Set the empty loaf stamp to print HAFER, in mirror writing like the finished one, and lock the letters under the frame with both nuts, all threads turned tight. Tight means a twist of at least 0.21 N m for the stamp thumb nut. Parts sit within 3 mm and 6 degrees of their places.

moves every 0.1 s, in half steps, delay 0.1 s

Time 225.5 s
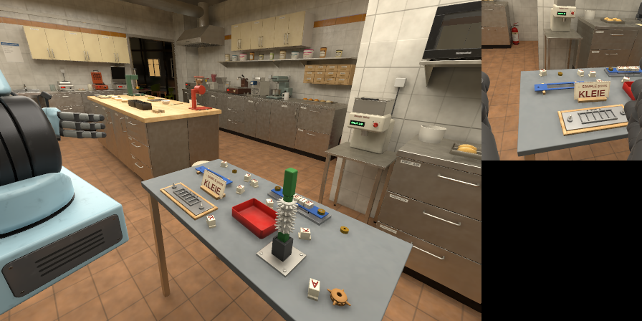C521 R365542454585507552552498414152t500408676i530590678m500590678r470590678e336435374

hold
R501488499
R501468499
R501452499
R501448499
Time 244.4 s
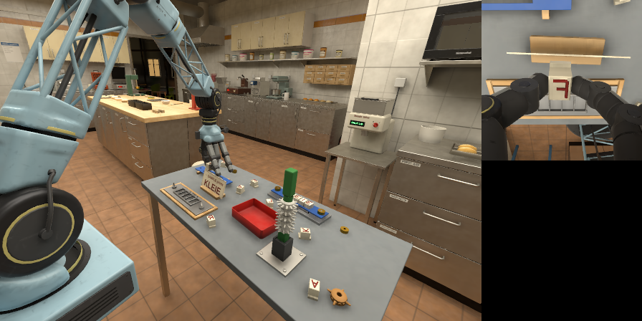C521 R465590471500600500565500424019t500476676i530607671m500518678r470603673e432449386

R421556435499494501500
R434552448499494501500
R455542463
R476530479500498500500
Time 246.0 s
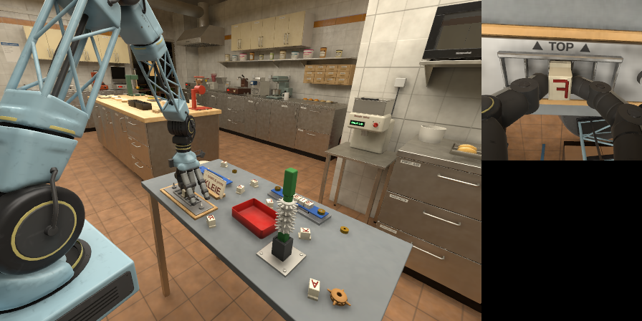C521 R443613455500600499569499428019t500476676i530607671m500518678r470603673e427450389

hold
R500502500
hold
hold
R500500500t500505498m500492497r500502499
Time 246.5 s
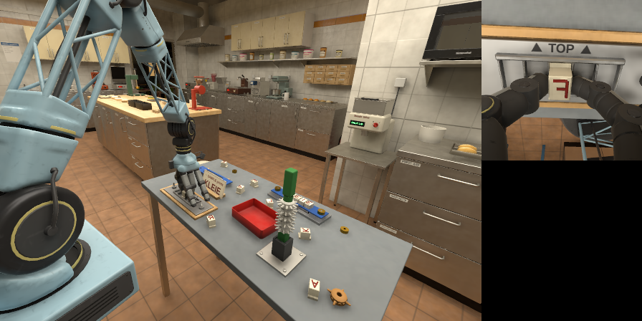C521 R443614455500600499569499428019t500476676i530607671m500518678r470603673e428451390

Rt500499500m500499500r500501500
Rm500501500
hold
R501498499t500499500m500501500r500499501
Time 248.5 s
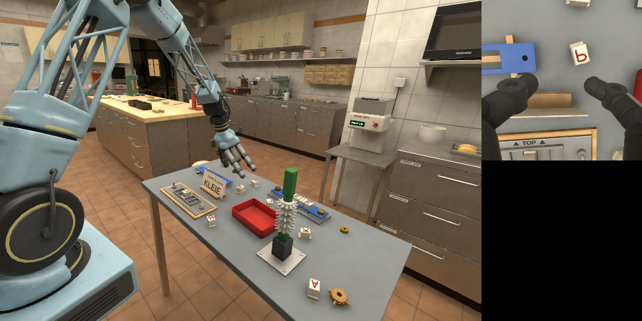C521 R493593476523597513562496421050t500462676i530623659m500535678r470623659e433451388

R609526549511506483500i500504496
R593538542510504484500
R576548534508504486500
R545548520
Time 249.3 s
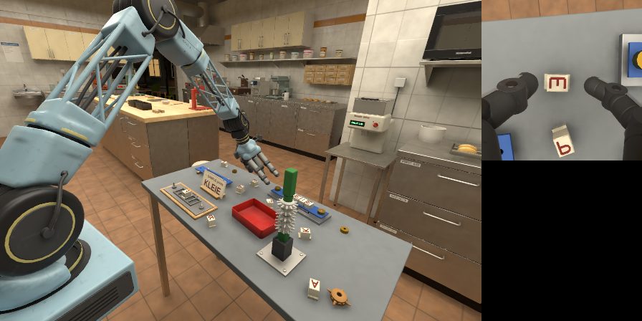C521 R518605488535591520557496418050t500462676i530622659m500535678r470624657e441466405

hold
R496522499t500502500i500503497m500498500
R494544500t500505500m500494500e501520521
R494554500499500499500t500505500e503526525
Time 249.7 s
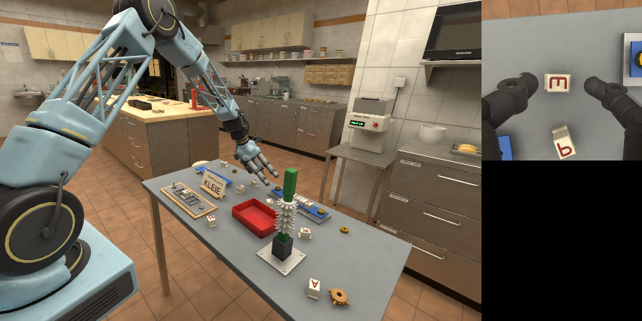C521 R518608488535591520557496418049t500462676i530622660m500535678r470624657e441466405

R497546500t500506500i500503497m500494500
R497534500t500506500m500494500
R500524500t500505500m500494500
R500512500t500505500m500494500
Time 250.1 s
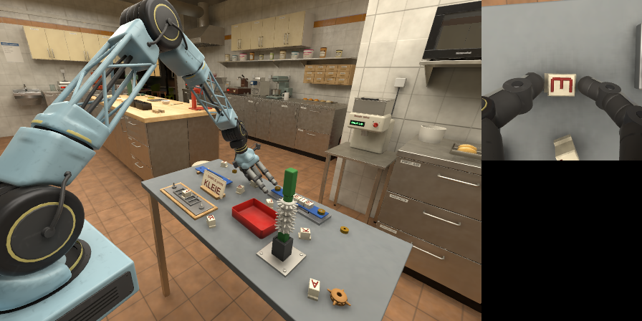C521 R517616488536591520557495418035t500469676i530621661m500527678r470624657e442471410

Rt500505500m500494500
Rt500505500m500494500
Rt500501499m500498499
Rt500504498i500503498m500493497r500498502
Rt500508497i500499501m500487495r500493506
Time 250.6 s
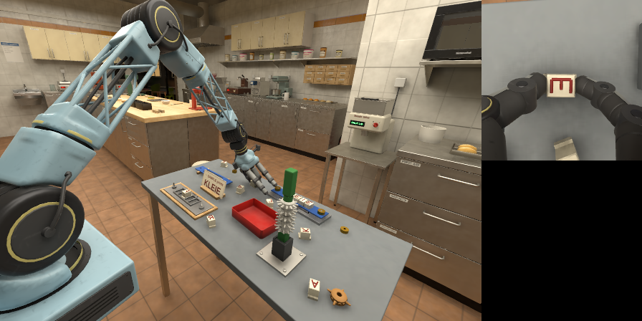C521 R517617488536591520557495418027t500473676i530621661m500523679r470624657e442472411

R500496500t500510497i500494505m500485495
R499478499500498500500i500492506r500492506
R497456497500492500500t500510497i500491507m500486495r500492506
R487432493500476500500i500493505r500492506
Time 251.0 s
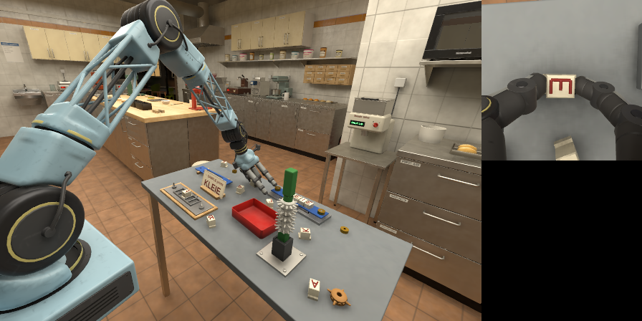C521 R517616488536591520558495418025t500473676i530617664m500521678r470618663e442471410

R479418487500460500500i500492505r500492505
R475424486501452501500i500494504r500492505
R473442484501448501500i500494503r500492505e545454415
R473460487500446503500i500494503r500492505e542466426
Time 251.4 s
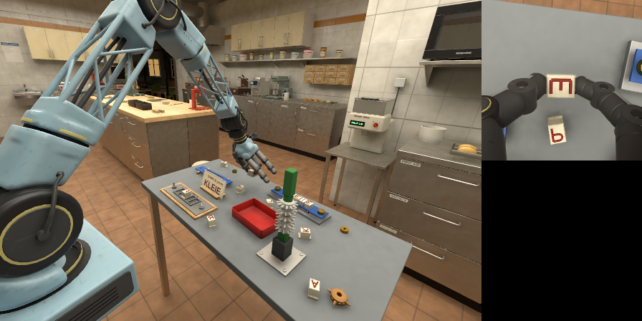C521 R513601486531591528575495435025t500473676i530607670m500521678r470608669e446460395

R472466489499446501500r500492505e542474432
R472472486499446501500i500494503r500494503e547482436
R475476486500446503500i500494503e548488441
R473480487500446503500e545492446
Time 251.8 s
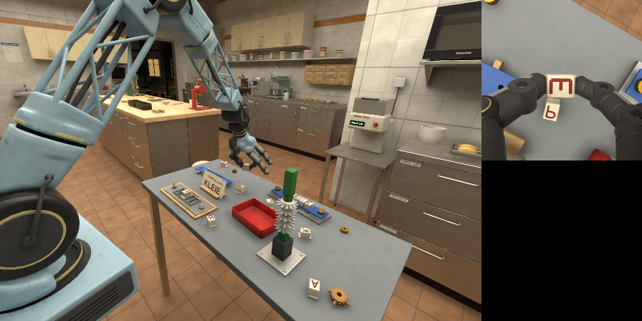C521 R507593484519591537594494467025t500473676i530601673m500521678r470599675e454454382

R473482487501444501500i500496502r500497501e542498452
R472484489501442501500e540500460
R470486487500440503500e545506463
R467488487500434503500e558514462
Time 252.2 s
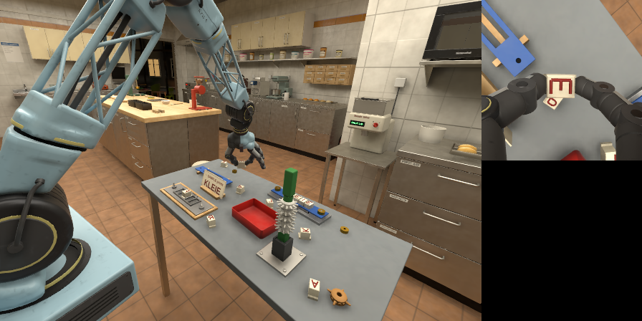C521 R501589481503591541600494506025t500473676i530596676m500521678r470596676e461453372

R463490486500428503500
R460490486500420503500
R456492484500414503500
R455494486500412503500
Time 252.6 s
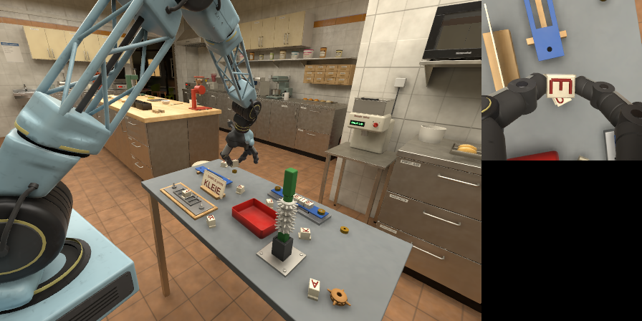C521 R492587478480591535580494560025t500473676i530595676m500521678r470595676e475457365

R455494486500412503500
R453498487500412503500
R453500487497412503500
R452502489499412501500
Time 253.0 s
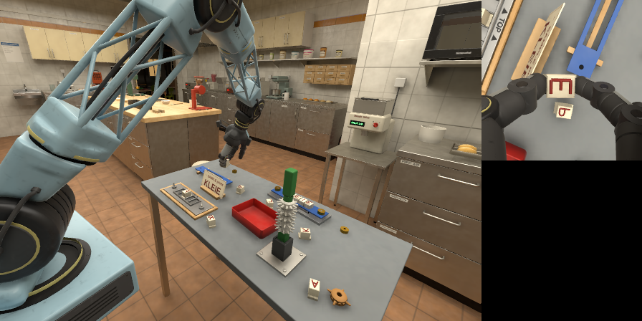C521 R483586475464591520537494593025t500473676i530595676m500521678r470595676e482463366

R451502490499412501500
R449502489499412501500
R449502489499414501500e510538547
R446504489499414501500e503534548
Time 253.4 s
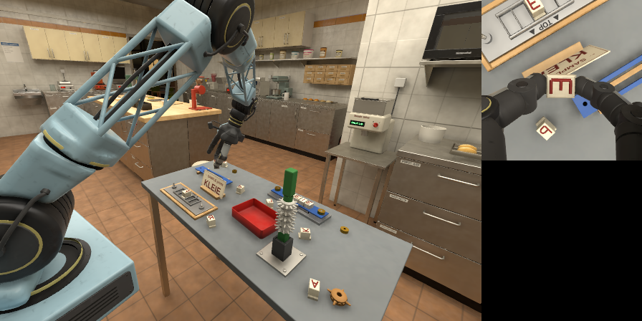C521 R474586472459591495475494597025t500473676i530595676m500521678r470595676e486471373

R448506487497412500500e494528551
R445508487499412499500e486520551
R445508487499414499500
R443510486500414500500
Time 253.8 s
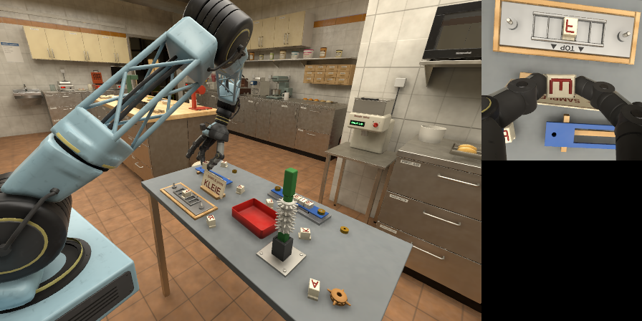C521 R463587469470591471423495563025t500473676i530595676m500521678r470595676e486476383

R445512487500414500500
R442516484500414500500
R443520483499414499500e473506533
R443526483499414499500e476506530
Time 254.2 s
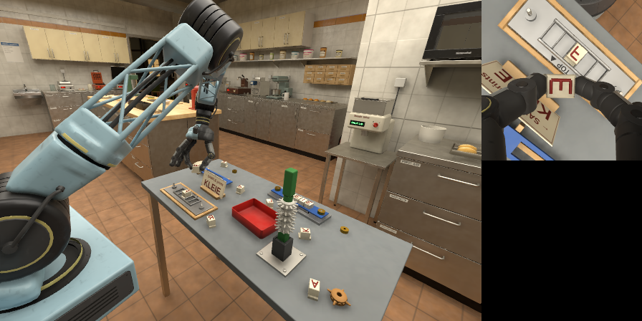C521 R452589466492591460400495506025t500473676i530595676m500521678r470595676e480478391

R445534482500416500500e477506528
R450546482500424500500e482508527
R458556483500436500500
R473554490500458500500
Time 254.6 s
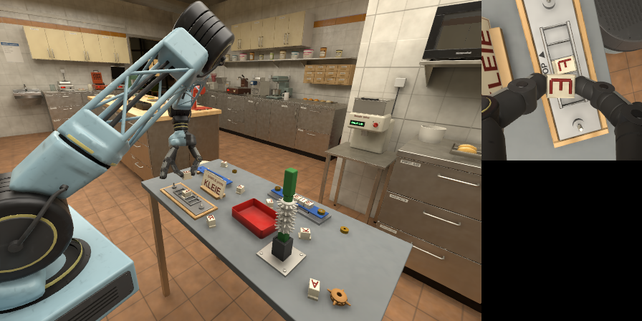C521 R441596462517591462414495449025t500473676i530595676m500521678r470595676e476479397

R487542496500480500500
R497524497501494501500
hold
hold
